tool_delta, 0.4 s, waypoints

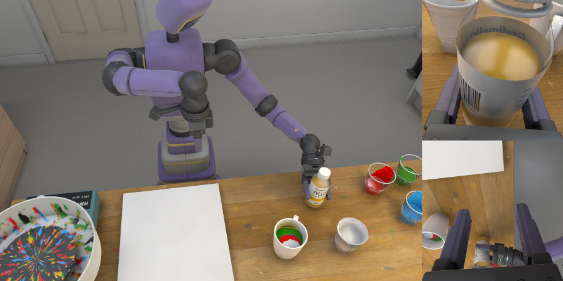R -45 627 574, 0 100 0, -13 0 99, 44. L 299 817 524, -3 17 -99, -100 0 3, 50. Camera 882, -1 74 67, 100 1 0

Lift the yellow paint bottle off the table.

R500500500500501500500 L528506495500499499490
